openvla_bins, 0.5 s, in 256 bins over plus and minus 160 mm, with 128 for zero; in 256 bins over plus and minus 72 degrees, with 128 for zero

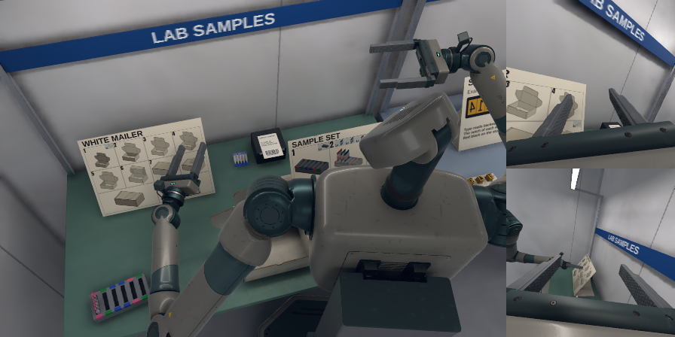R 344 -281 1095, -100 6 7, -1 -84 55, 128. L -201 -67 1317, 22 -83 50, 86 -8 -51, 80. Base. Camera 1292, -2 -58 -81

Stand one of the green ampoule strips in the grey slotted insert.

128 128 128 128 128 128 255 159 122 132 123 141 141 159 128 128 128
